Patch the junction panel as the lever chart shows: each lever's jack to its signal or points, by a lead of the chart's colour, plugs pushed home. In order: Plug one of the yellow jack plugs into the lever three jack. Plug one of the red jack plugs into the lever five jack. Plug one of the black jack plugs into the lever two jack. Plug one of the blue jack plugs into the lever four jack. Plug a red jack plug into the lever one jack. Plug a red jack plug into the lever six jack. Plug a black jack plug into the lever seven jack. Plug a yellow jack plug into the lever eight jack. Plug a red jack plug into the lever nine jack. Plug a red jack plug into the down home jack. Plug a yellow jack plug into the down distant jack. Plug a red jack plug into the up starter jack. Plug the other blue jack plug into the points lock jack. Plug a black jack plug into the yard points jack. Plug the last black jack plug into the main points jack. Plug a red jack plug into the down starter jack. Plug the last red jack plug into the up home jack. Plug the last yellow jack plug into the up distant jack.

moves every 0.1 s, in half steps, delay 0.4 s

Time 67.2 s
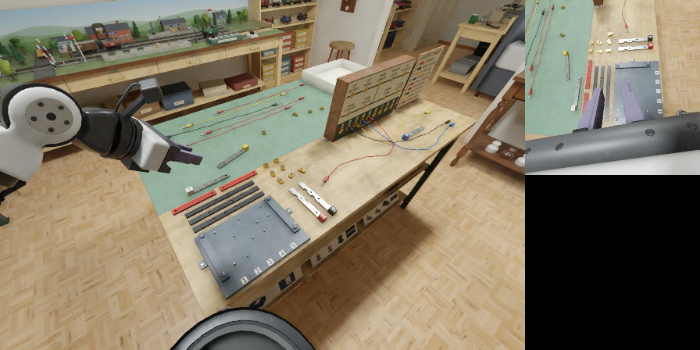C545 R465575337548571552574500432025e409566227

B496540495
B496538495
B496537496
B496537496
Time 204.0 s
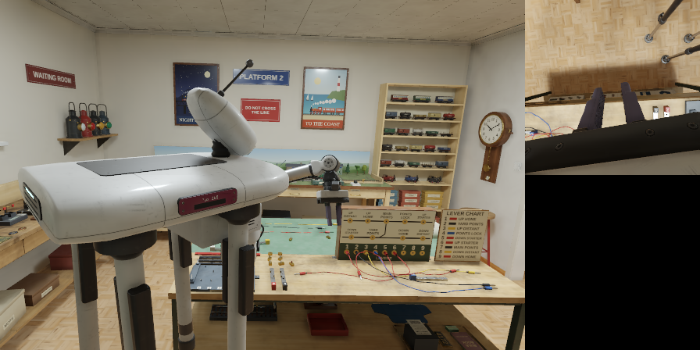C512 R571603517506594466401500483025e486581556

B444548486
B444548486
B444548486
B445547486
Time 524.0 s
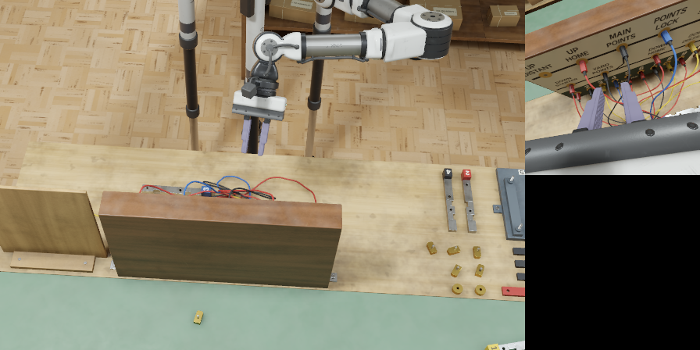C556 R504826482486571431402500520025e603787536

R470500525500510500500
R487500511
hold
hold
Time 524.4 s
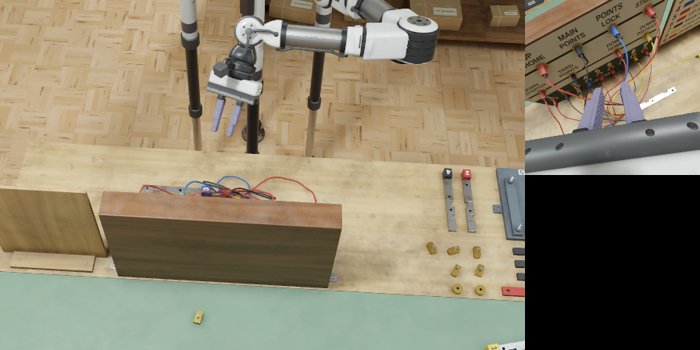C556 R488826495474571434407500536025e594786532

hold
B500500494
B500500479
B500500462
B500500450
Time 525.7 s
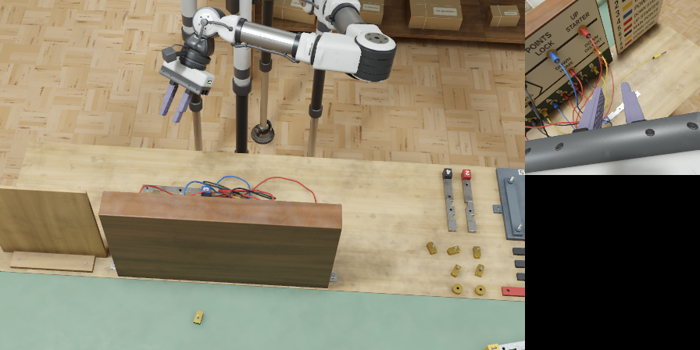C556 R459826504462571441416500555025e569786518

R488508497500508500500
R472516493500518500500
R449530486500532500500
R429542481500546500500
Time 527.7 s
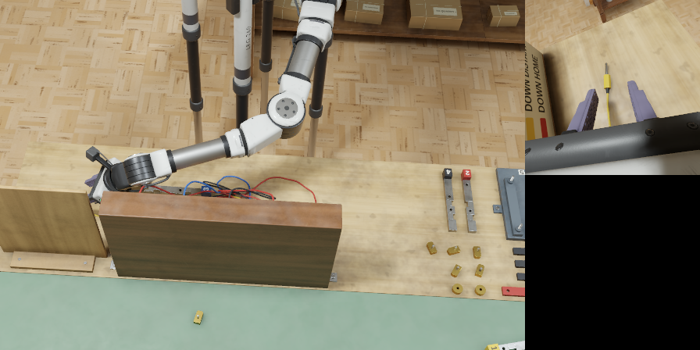C556 R401885489432571517524500597043e525836517

hold
R500500500
hold
R498502499500500500479
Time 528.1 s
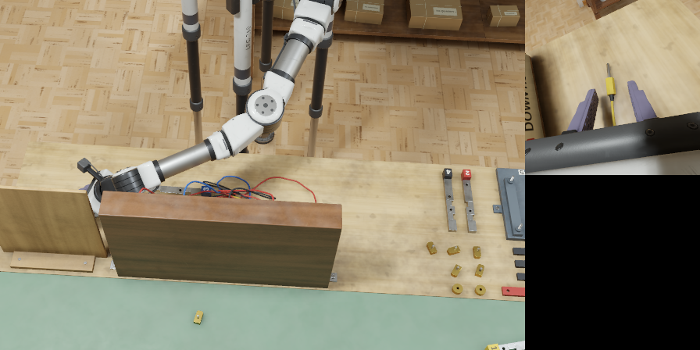C556 R396892488433571520528500596043e513839522

R496504500
R493506501499502502500
R491506500
R491506500500502500500
R491506500500504500500
R489506499
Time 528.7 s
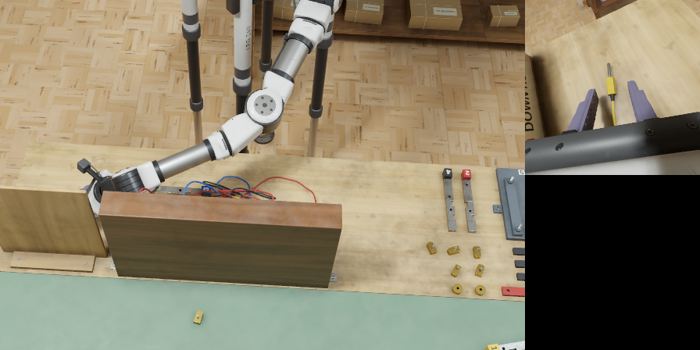C556 R396892488432571520528500596043e512839522

R491508500500502500500
R491508500500502500500
R496508500
R498510499
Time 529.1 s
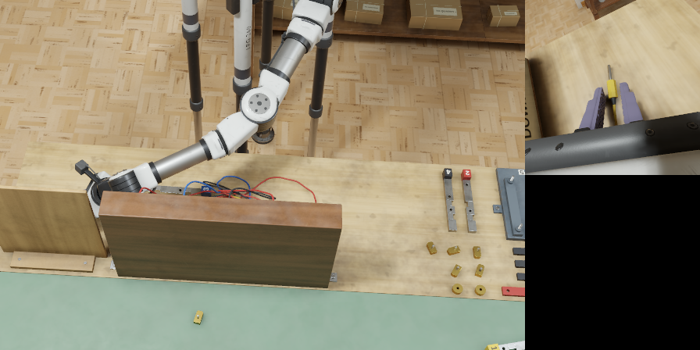C556 R394894488432571522531500595022e508839524

R500512500
R500512500
R501512498
R500512500
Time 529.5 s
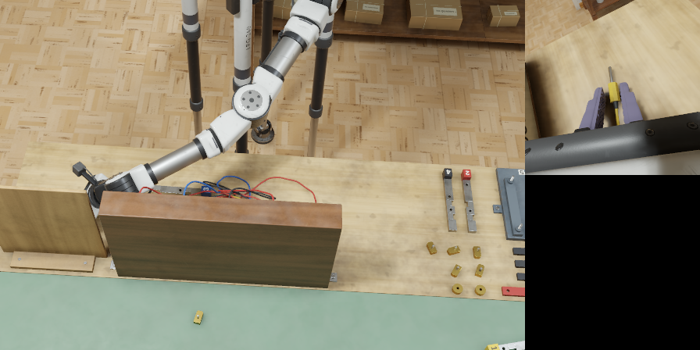C556 R392895488433570523532500595022e504840526

R500514500
R500500500
hold
hold
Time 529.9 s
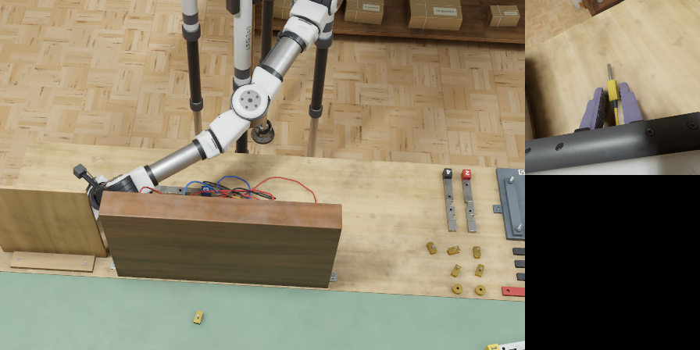C556 R392897487433570522532500595022e503840527

hold
hold
hold
R500500500500500500477
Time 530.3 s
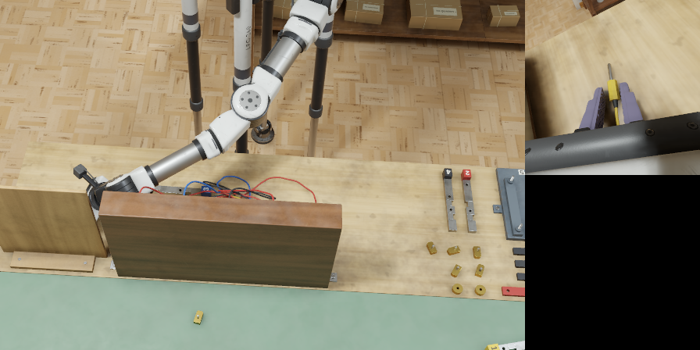C556 R392897487432570522532500595022e504840527

hold
hold
hold
hold
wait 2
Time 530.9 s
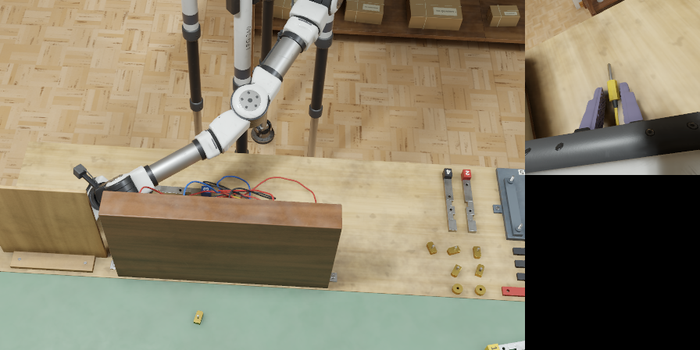C556 R392897487433570522532500595022e503840527

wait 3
R500482500
R500462500
R507430499500498500500
R516404499500496500500
R538394494500488500500
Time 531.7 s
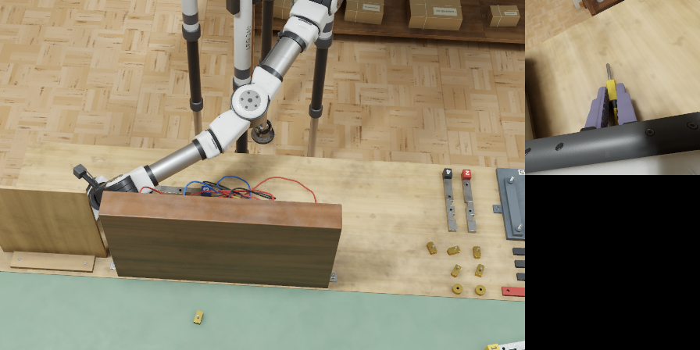C556 R392897487433570522532500595013e503840527

R559398493500482500500
R575404492500478500500
R577406493502478501500
R577406493502478501500
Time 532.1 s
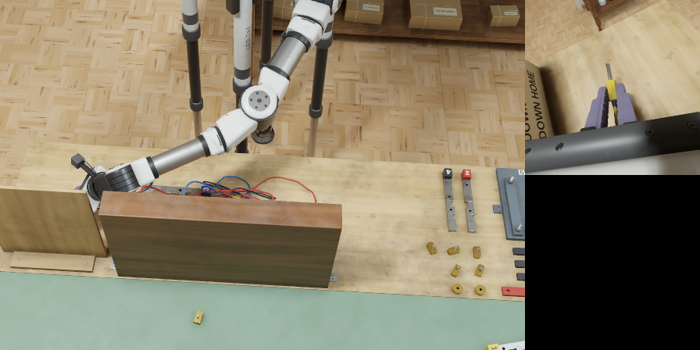C556 R394884487432571521530501595013e510835522

R579408494502476501500
R584412492500474500500
R588420492501474498500
R598430490501472498500
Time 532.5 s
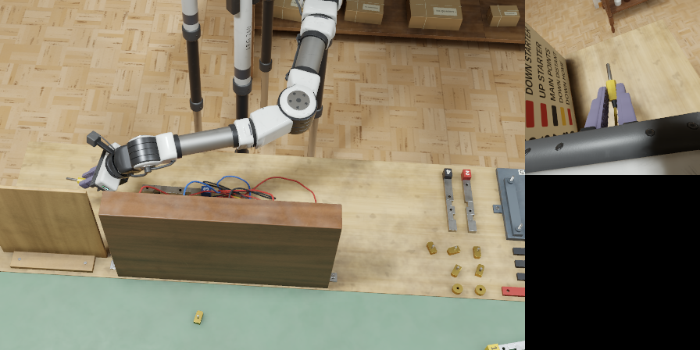C556 R408864486430570510515501599013e533825513

R605442489500468500500
R613454488500466500500
R614464489502464501500
R617476488502464501500
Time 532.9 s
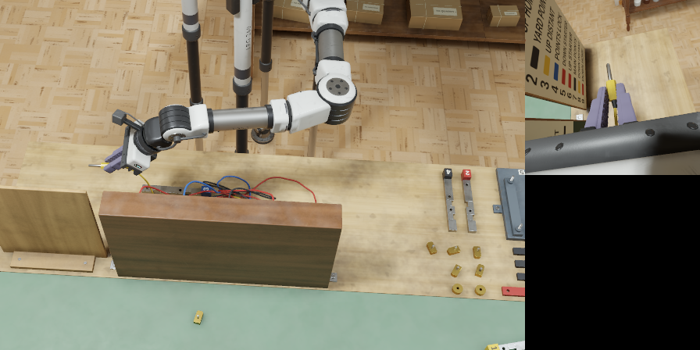C556 R426845485429570497496501600013e554812511

R622484488500462500500
R624490487501462498500
R622496487501462498500
R622500487500462500500
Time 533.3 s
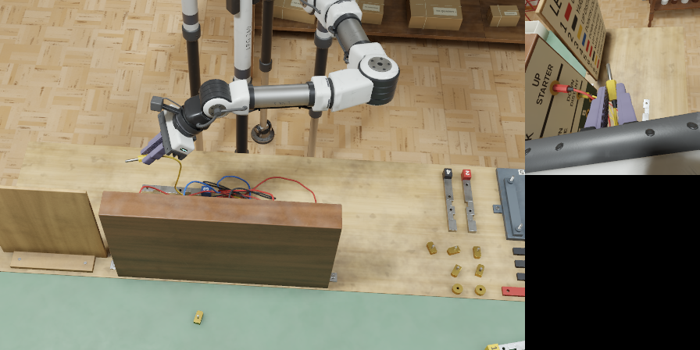C556 R449835483432570480472500596013e576800517

R624502487500462500500
R627502487500462500500
R624502487501462498500
R624502487501462498500
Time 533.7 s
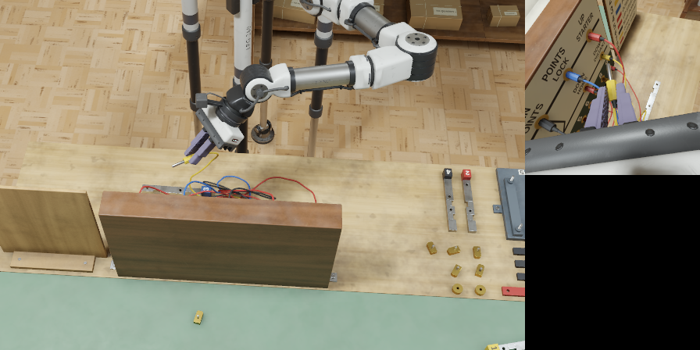C556 R475833481440570462446500584013e597793528

R626502488500460500500
R626504488500460500500
R626504488500460500500
R621508481500458500500
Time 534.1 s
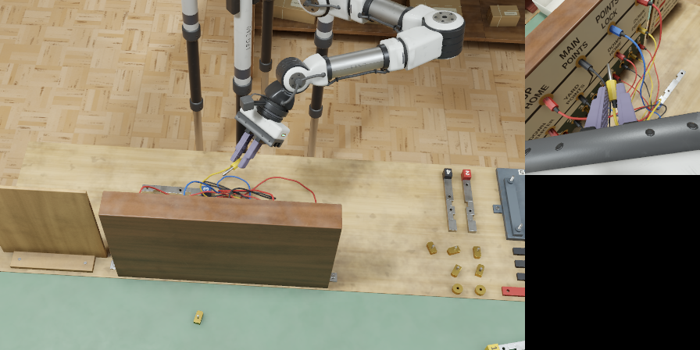C556 R502834478453570447425500566013e613791543

R606516474500458500500
R567530459501458498500
R526542451501460498500
R503536457500470500500
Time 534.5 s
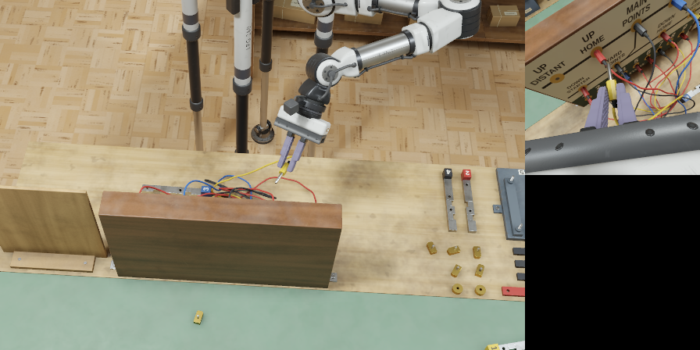C556 R529834476470570436409500542013e624791559

R498524472500482500500
R499510488
R497504496
hold
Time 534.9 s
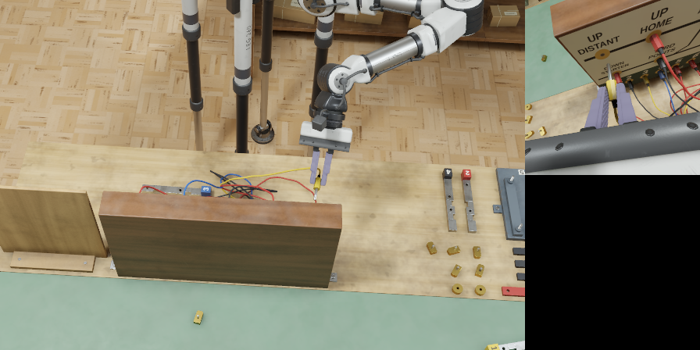C556 R544840469490571430401500513013e625792559

hold
hold
hold
R499502493
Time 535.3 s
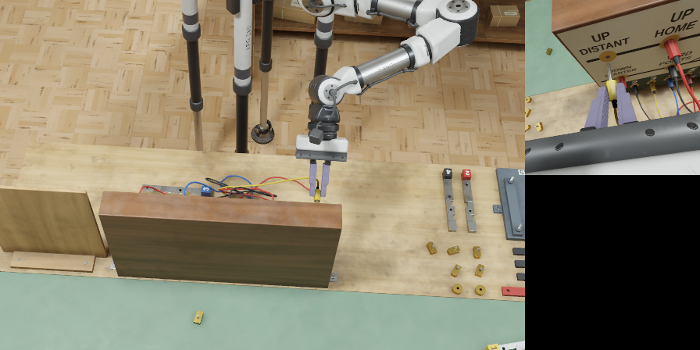C556 R544843465496570429400500505013e622794554

R500504487
R499502484
R498500486
R499500488
R499500488e494492495
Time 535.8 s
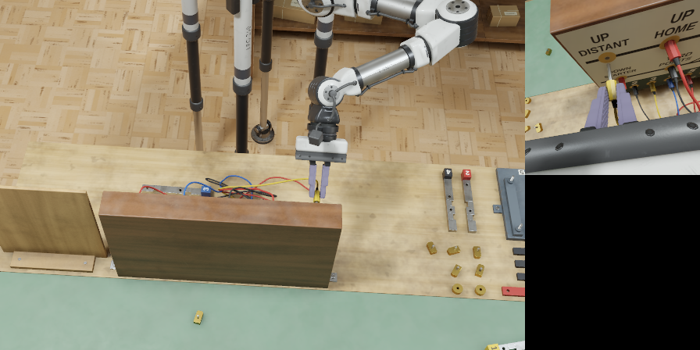C556 R544843464496570429400500505013e622794553

Re494494495
hold
hold
hold
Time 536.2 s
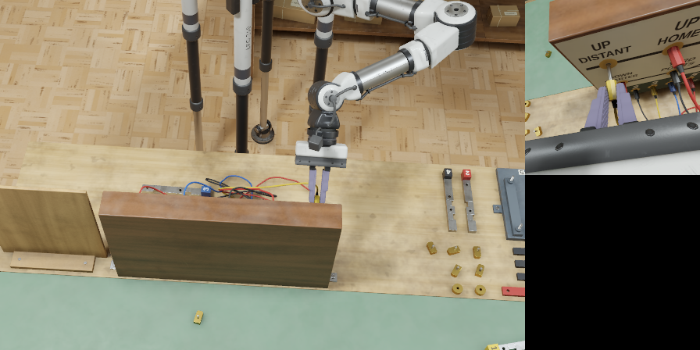C556 R544844461496570429400500505013e621794552

R500500491
R500500482
R499500475
R500500473
R499502470
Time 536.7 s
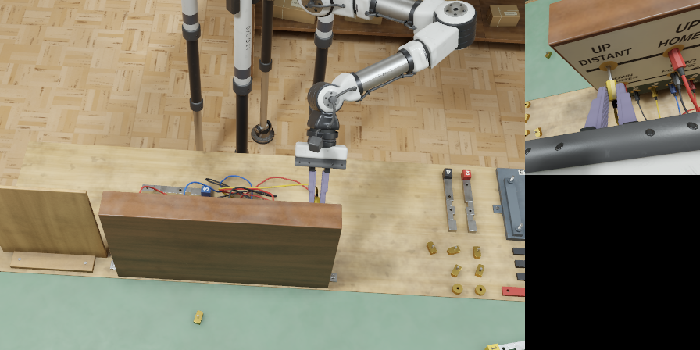C556 R543844460496570429400500505013e621794551

R500500469
R501502467
R500502473
R502502483
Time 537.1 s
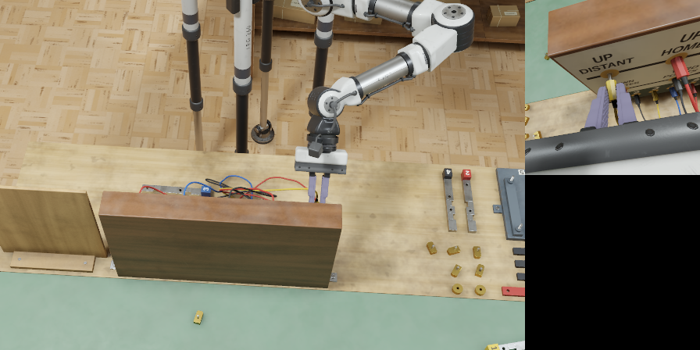C556 R543843457496571430400500505013e619794549

hold
R502502492
R502502501
R501502503
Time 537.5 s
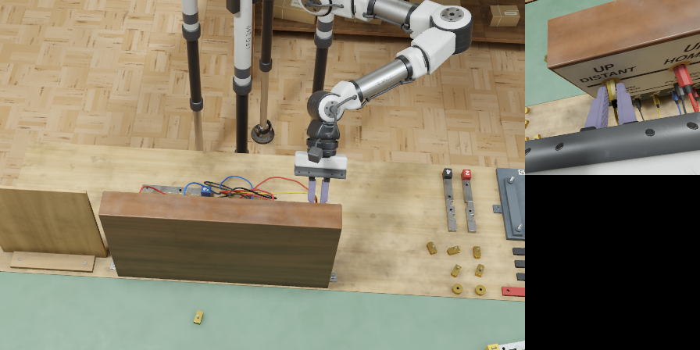C556 R543843454496571430400500505013e618794547

hold
hold
R502500501500498500513
hold
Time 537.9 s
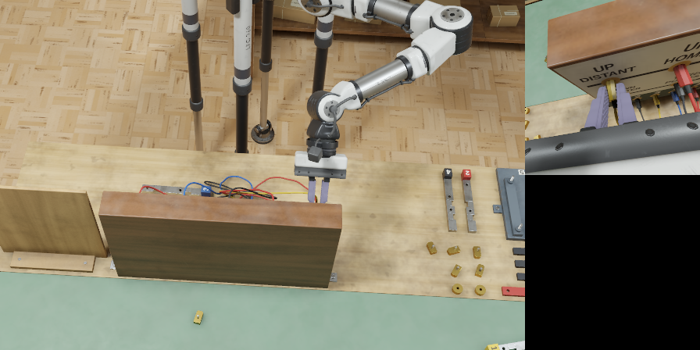C556 R543843454496571429400500505013e618794548

hold
hold
hold
hold
R499494506
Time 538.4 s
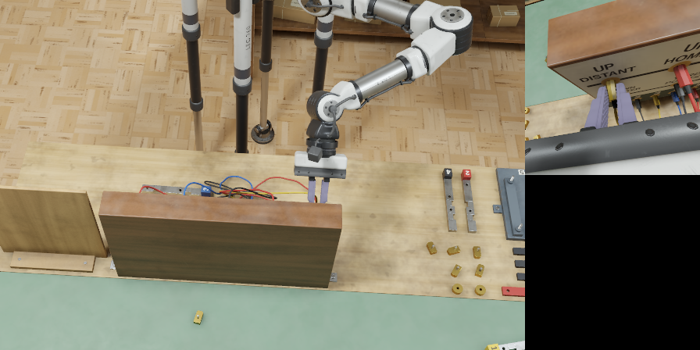C556 R543843454496571429400500505013e618794548

R499482515
R502462532
R504440551
R505424567e516448553
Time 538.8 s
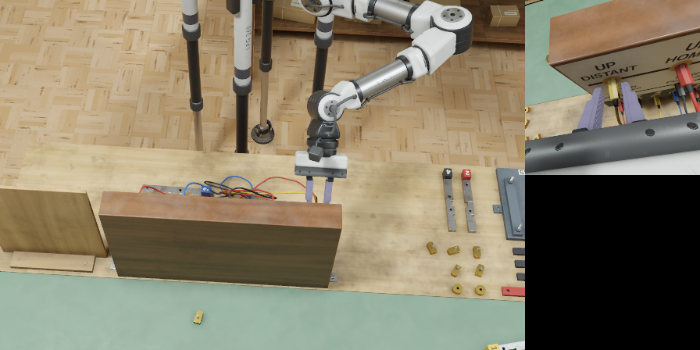C556 R543844455497570429400500504026e618794548

R505418576503500499500e515448556
R505416580505500498540e516466550
R504418582509500500540e515492537
R504426578509498500540e513504524
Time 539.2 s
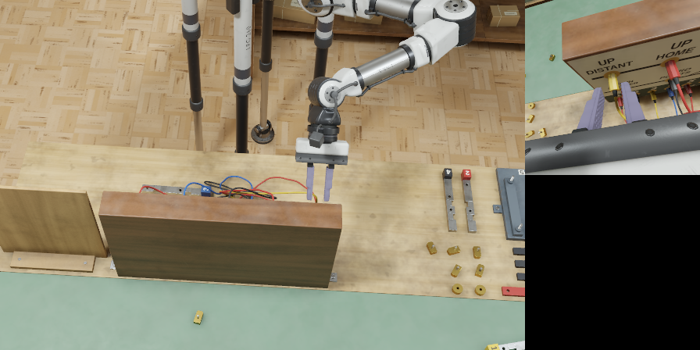C556 R544836461497570429400500504026e620790553

R503434571509498500540e507494521
R502448555509500500540
R502464537507500499540
R501482521504500500540
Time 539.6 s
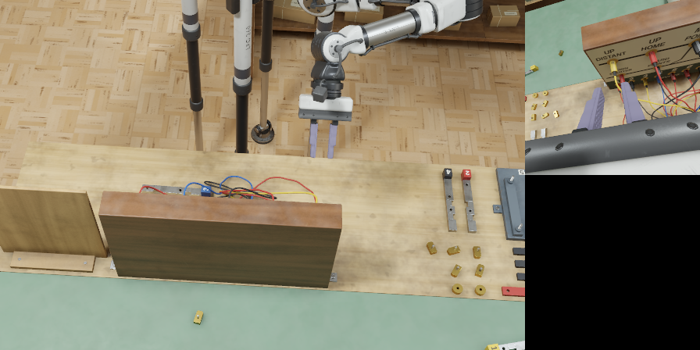C556 R544818478497572431400500504026e624783563

R498494508501500498540
R499500502500500500527
hold
hold
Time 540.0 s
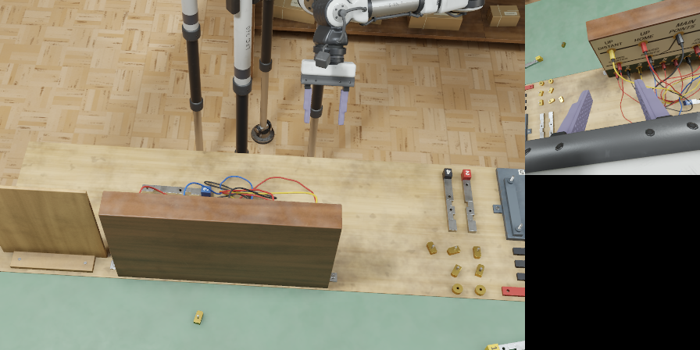C556 R545807490498576435400500504069e625781567

hold
hold
hold
hold
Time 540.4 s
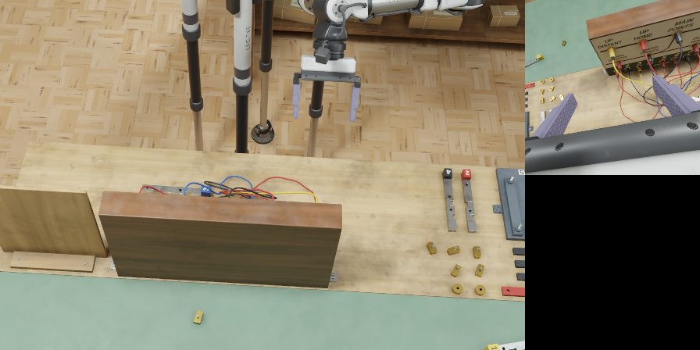C556 R545806491498576436400500504110e625781568

hold
hold
hold
hold
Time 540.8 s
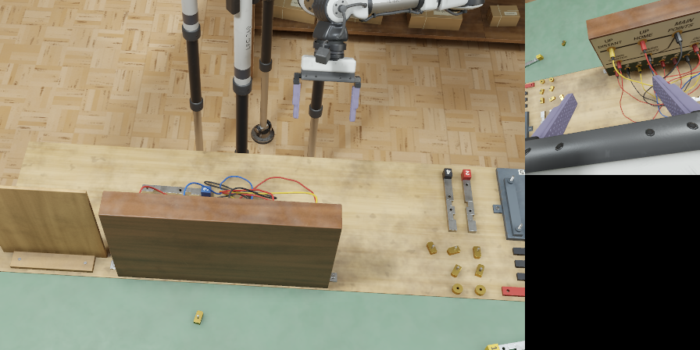C556 R545806491498576436400500504110e625781568

hold
hold
hold
hold
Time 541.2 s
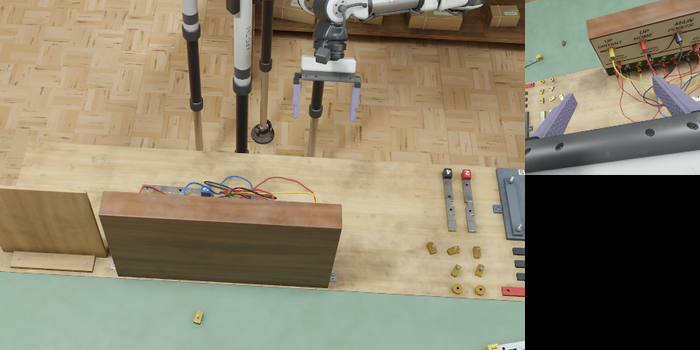C556 R545806491498576436400500504110e625781568

done
